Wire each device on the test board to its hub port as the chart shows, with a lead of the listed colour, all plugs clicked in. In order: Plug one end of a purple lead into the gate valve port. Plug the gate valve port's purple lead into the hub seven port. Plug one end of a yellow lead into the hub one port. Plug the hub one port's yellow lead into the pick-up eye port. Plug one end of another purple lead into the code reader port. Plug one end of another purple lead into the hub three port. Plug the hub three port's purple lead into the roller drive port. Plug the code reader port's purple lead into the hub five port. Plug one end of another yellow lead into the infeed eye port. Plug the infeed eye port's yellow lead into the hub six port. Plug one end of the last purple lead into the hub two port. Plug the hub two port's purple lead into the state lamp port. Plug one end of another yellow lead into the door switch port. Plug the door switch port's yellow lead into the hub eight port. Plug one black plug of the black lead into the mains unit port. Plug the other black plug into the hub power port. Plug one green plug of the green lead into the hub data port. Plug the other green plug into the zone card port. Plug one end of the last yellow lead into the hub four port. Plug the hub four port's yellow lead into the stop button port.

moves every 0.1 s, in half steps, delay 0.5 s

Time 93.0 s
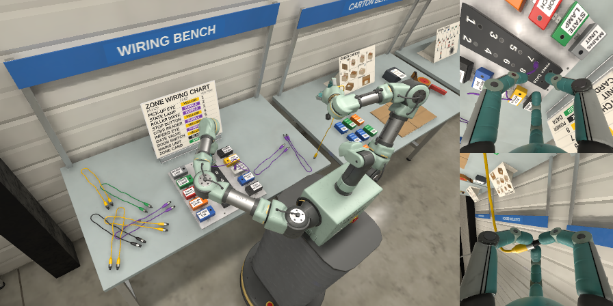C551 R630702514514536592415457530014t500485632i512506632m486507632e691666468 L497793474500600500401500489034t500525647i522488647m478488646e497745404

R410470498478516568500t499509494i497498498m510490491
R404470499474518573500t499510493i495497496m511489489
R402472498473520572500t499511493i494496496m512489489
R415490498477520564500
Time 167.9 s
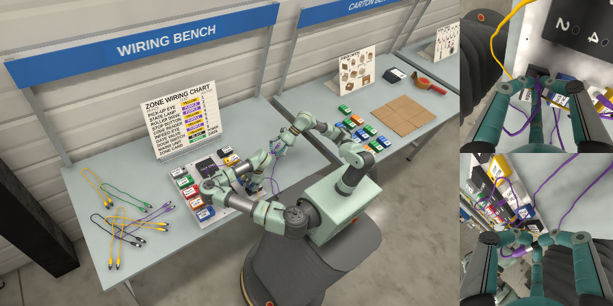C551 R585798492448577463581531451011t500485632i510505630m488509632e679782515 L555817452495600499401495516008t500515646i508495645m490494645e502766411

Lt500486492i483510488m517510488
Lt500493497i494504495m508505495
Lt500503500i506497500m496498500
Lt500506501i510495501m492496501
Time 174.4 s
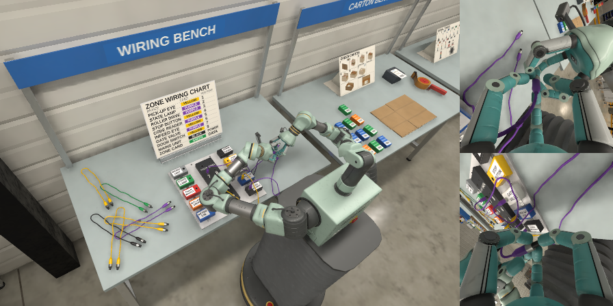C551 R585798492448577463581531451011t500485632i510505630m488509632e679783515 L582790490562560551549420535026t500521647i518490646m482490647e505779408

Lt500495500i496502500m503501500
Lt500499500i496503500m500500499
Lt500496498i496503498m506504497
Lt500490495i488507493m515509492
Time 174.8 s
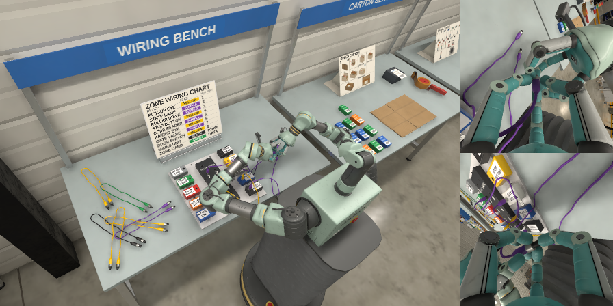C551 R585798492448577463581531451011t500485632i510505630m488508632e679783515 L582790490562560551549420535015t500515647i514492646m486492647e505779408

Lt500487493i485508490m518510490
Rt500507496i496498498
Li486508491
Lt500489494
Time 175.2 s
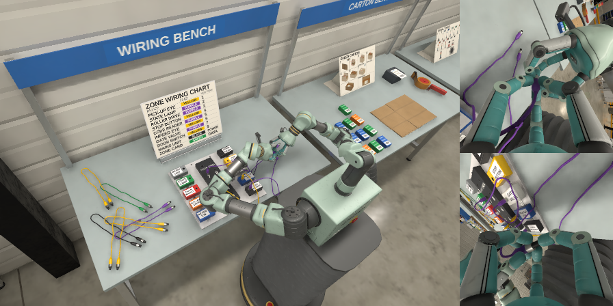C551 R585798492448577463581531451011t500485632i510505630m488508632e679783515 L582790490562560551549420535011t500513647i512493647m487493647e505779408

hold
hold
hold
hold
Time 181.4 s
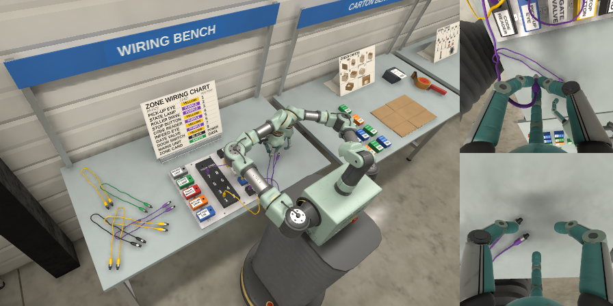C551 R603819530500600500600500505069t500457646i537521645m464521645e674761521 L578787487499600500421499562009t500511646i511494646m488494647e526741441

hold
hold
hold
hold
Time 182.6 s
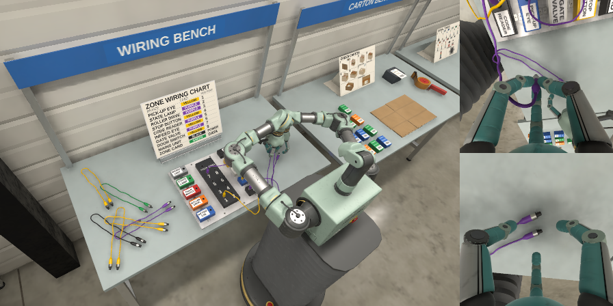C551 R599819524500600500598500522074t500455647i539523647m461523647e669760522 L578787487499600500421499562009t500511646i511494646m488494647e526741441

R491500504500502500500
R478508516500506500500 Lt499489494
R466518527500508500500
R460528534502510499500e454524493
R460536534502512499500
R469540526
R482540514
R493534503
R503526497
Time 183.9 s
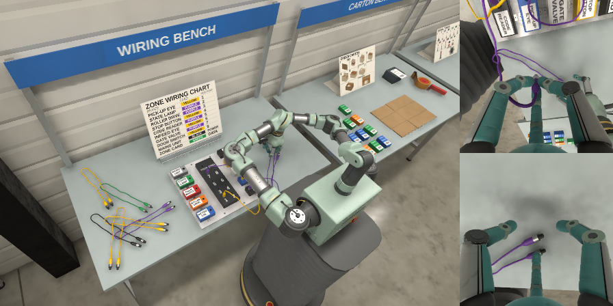C551 R591826531501600500599499515074t500455647i539523647m461523647e660765520 L578787487499600500421499562009t500511646i511494646m488494647e526741441

R514498486500502500500
hold
hold
hold
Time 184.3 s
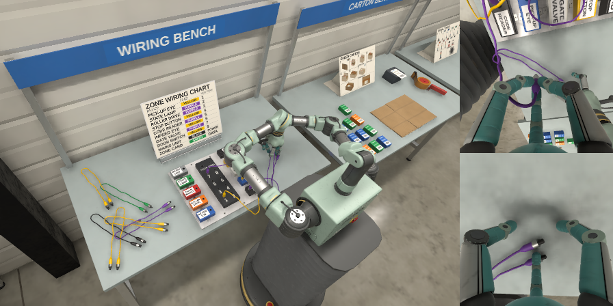C551 R592830531500600500599500514074t500455647i539523647m461523647e661767520 L578787487499600500421499562009t500511646i511494646m488494647e526741441

Lt499489494
Rt500507493i493496491m507496491
R499498498t500511489i490494487m510494487 Lt499489494i486507492
Rt500512487i490494487m511494487 Lt499489494m517509490
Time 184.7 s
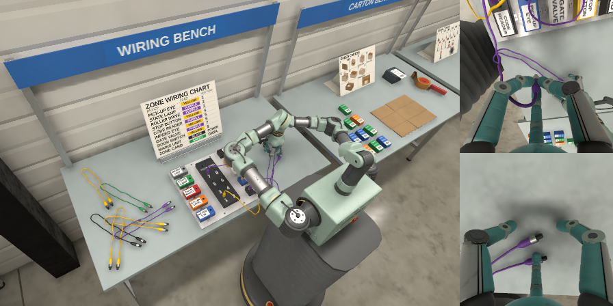C551 R594831529500600500599500514074t500455647i539523647m461523647e664768520 L578787487499600500421499562009t500511646i511493646m488494647e526741441

Rt500510492i490494493m510494493 Lt499489494
Ri491495497m509495497 Lt499489494
Rt500504499i496497499m504498499 Lt499489494
Rt500503500i496498500m504498500 Lt499489494
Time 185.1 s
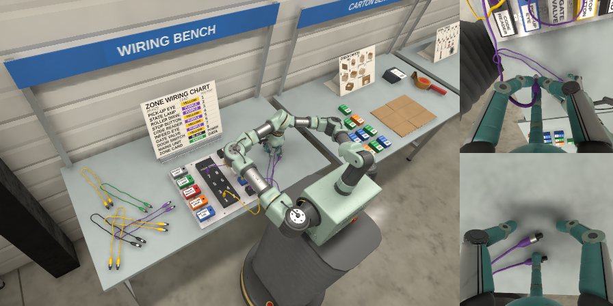C551 R594831529500600500599500514070t500457645i537522645m463521645e664768520 L578787487499600500421499562009t500511646i511493646m488494647e526741441

Ri500500501m500499500 Lt499489494
Rt500498500i494497498m506496498 Lt499489494
Rt500503500i499499500m501499500 Lt499489494
Rt500505498i495497498m505498498 Lt499489494
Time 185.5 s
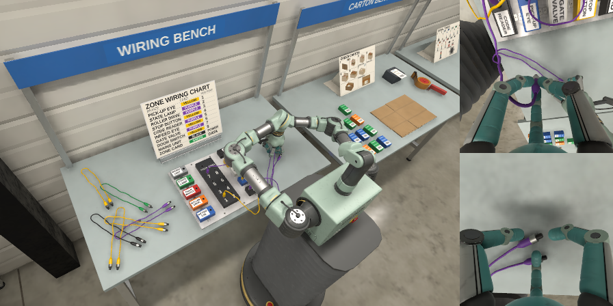C551 R594831529500600500599500514037t500472633i523513632m478513633e664768520 L578787487499600500421499562009t500511646i511493646m488493647e526741441

Rt500504500i501501501m499501501 Lt499489494
Ri501501501 Lt499489494
R501498497 Lt499489494
Lt499489494
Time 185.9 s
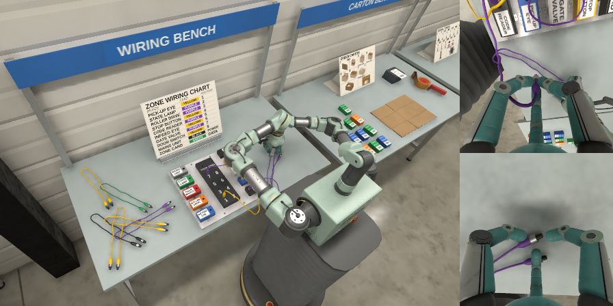C551 R594831529500600500599500514032t500473633i519511632m481511632e664768520 L578787487499600500421499562009t500511646i511493646m488493647e526741441

Lt499489494
R501500497 Lt499489495
Lt499489495
Lt499489495
R498500496 Lt499489494
Lt499489494
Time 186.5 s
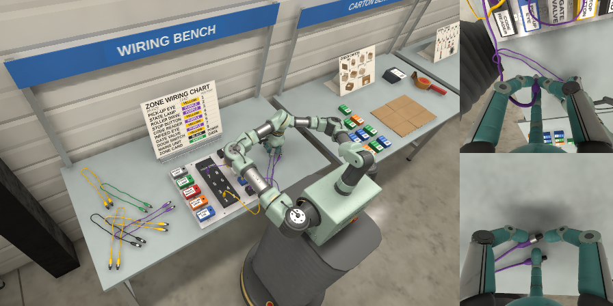C551 R594831529500600500599500514029t500477633i519511633m481511632e664768520 L578787487499600500421499562009t500511646i511493646m488493647e526741441

R498500496 Lt499489494
R501502497 Lt499489494
R501506497 Lt499489494
R503510497 Lt499489494
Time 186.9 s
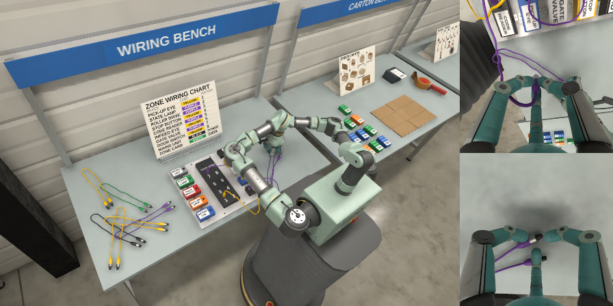C551 R594831529500600500599500514029t500477633i519512633m481511632e664768520 L578787487499600500421499562009t500511646i511493646m488493647e526741441

R503512497 Lt499489494
R502510495 Lt499489494
R501506497 Lt499489494
Lt499489494
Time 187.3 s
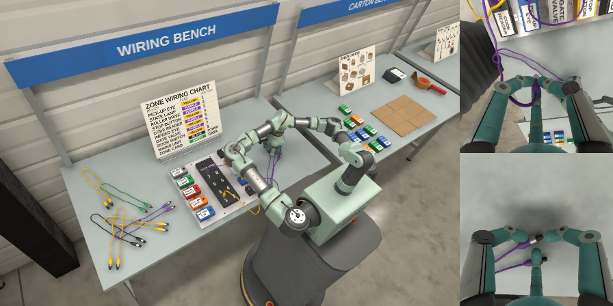C551 R594832529500600500599500514029t500477633i519512633m481511632e664768520 L578787487499600500421499562009t500511646i511493646m489493647e526741441

Lt499489494
Rt500505500i496497500m504498500 Lt499489494
Lt498489494
Rt500505500i496497500m504497500 Lt498489494
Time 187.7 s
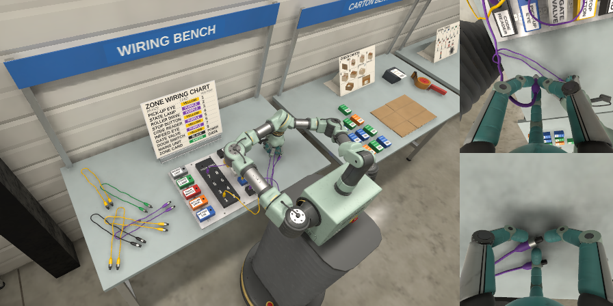C551 R595834529500600500599500514029t500477633i519512633m481511632e664770520 L578787487499600500421499562009t500511646i511493646m489493647e526741441

Rt500500499i499499499m501499499 Lt498489494
Rt500502498i495498497m504497497 Lt498489494
Rt500502500i498499500m502499500 Lt498489494
Rt500503499i495498498m504498498 Lt498489494
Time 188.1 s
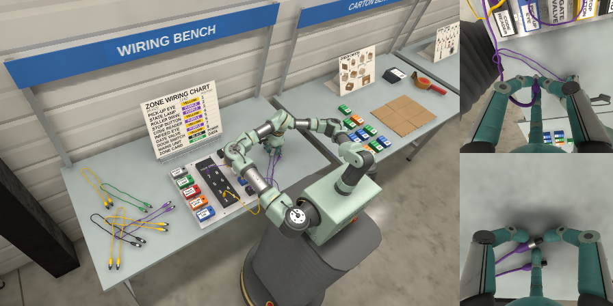C551 R595834529500600500599500514025t500479633i518510633m482510633e664770520 L578787487499600500421499562009t500511646i511493646m489493647e526741441

Rt500505497i492496495m508496496 Lt498489494
Rt500507495i489494492m511494493 Lt498489494
Rt500506496i492495494m509494494 Lt498489494
Rt500507496i494496496 Lt498490494
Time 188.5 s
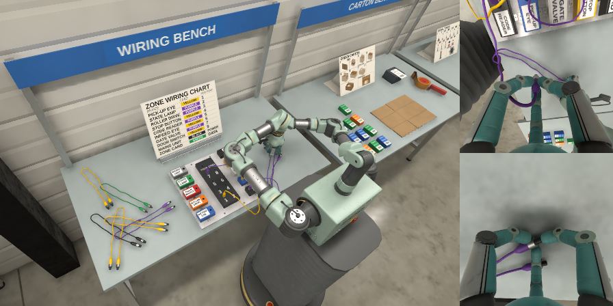C551 R595834529500600500599500514018t500482632i514508631m486508631e664770520 L578787487499600500421499562009t500511646i511493646m489493647e526741441

Rt500506497i496497498m507494495 Lt498490494
Rt500505498i496498499m506494496 Lt498489495
Ri497498499m505494496 Lt498489495
Rt500504498i498499499m504494496 Lt498489495
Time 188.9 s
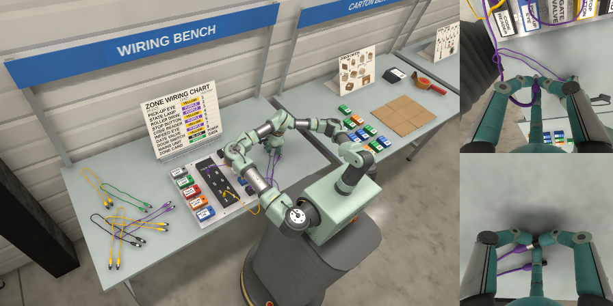C551 R595834529500600500599500514012t500484631i510506629m488508631e664770520 L578787487499600500421499562009t500511646i511493646m489493647e526741441

R498494496t500503499i499499500m503495498 Lt498489494
R498484496t500502499i501500501m501496498 Lt498489494m517510489
R498468496t500501499i501501501 Lt498489494
R500454496t500504497i498499498m504495496 Lt498489494
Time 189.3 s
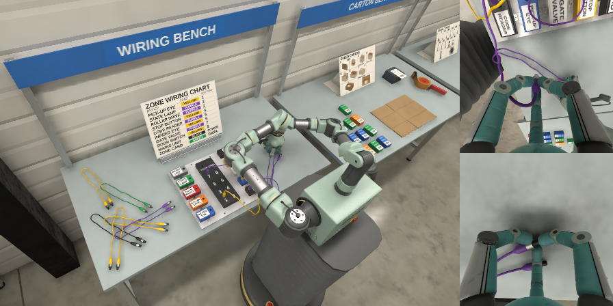C551 R595834529500600500599500514012t500484632i511506630m488508631e664770520 L578787487499600500421499562009t500511646i511493646m489493647e526741441

R501448497t500507496i494496496m508493494 Lt498489495
R501454497t500507496 Lt498489495
Rt500508496i494496497m509492493 Lt498489495
Lt498489494
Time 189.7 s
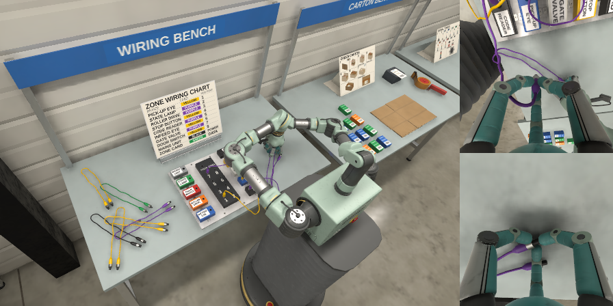C551 R595833529500600500599500514014t500484632i511507632m487508632e664770520 L578787487499600500421499562009t500511646i511493646m489493647e526741441

R500492496i495497497 Lt498489494
Lt498489494
Rt500508495m509491492 Lt498489494
R499496498 Lt498489494
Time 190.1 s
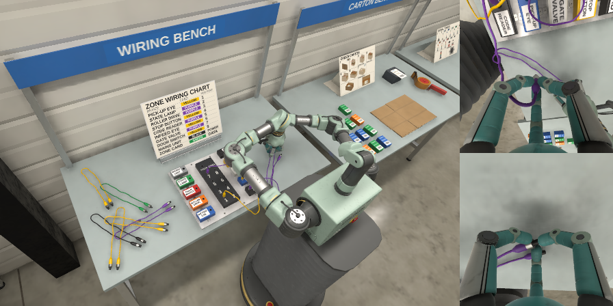C551 R595826529500600500599500513012t500484632i510506630m487508632e665765521 L578787487499600500421499562009t500511646i511493646m489494647e526741441

R499496498 Lt498489494
Rm509490492 Lt498489494
R498492494499500503500 L496498495t498489495
R496486491497504503500t500509495i494497497m510490491 L487498490t498489495
R491462478491512510500 L465500478t498489494e469514476
R481432460482522520500 L431502459t498489494i487507492
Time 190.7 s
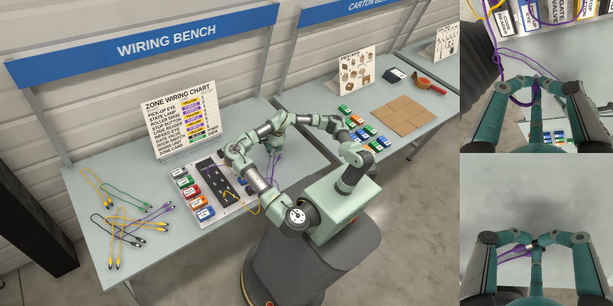C551 R595826529500600500599500513012t500484632i510506631m487508632e665764521 L578787487499600500421499562009t500511646i511493646m489493647e526741441

R470402439474534530500 L396504442t498489494
R461386421464542539500t500509494i496497497e527518497 L367504425t498489494
R450392401459546541500e518542492 L353506416499500498500t498489494
R441410384452548541500i495496497m511489490 L347506414t498489495
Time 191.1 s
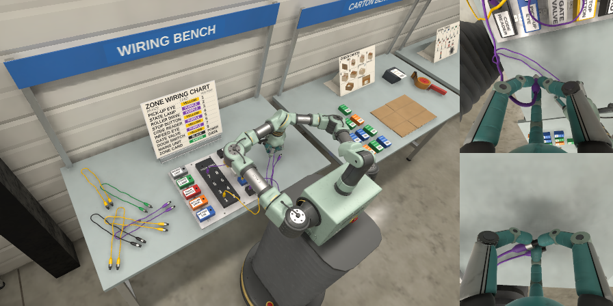C551 R594825528499600499599501513012t500484632i510506631m487507632e665764521 L577787486499600500421499562009t500511646i511493646m489494647e526741441

R436434371449546539500 L347508414t498489495
R431450364448544537500 L346508415t498489495
R437462375452538531500 L347508414t498489494
R450472400460530523500 L348510416t498489494
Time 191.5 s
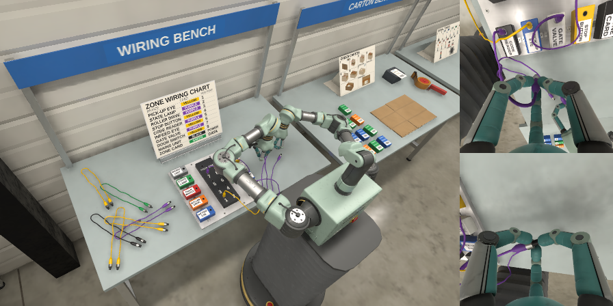C551 R588809517479597485598519491012t500484632i510506631m487507632e669766521 L559788476500600501421499562009t500511646i511493646m489493647e511743427

R467480431472520516500i496497498m510489490 L364518422t498489494
R482488462 L386532435t498489494
L417550452t498489494
L446570468t498489494i486507491
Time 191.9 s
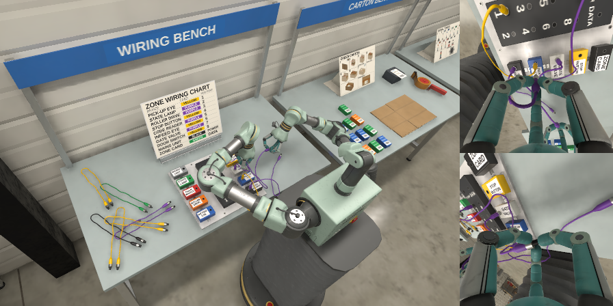C551 R579801500459586471589531465012t500484632i510506631m487507632e669775518 L539790465500600500421500562009t500511647i511493646m489493647e500744411

R501498497 L468576481t498489494
Ri497497498 L485574489t498489494
L493558494t498489494i486507492
L498538496t498489494
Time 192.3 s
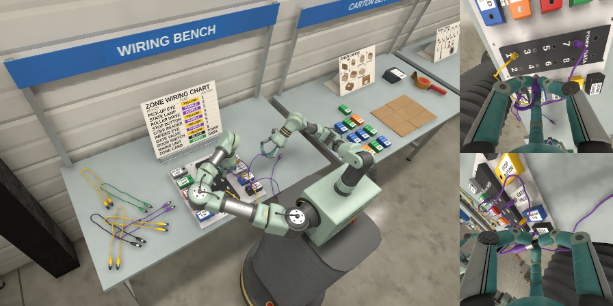C551 R573797488448577464581532451012t500484632i510506631m487507632e665785514 L516794453501600500421500562009t500511646i511493646m489493647e492745387

L501520497t498489494
Lt498489494
Lt498489494
Ri498498499 Lt498489494
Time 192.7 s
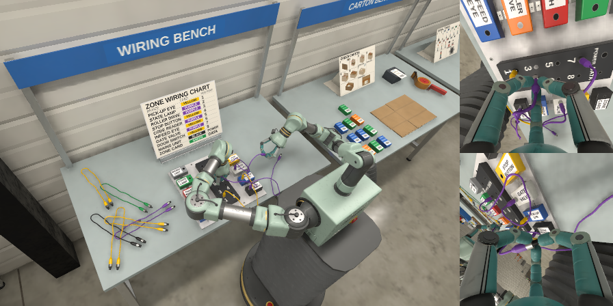C551 R573798488448577463581532451012t500484632i510506631m487507632e665785514 L512805451501600500421500562009t500511646i511493646m489493647e491750384

Lt498489494
Lt498489494
Rt500507495i499499500m508491492 Lt498489494
Rt500506496i500499501m507493494 Lt498489494
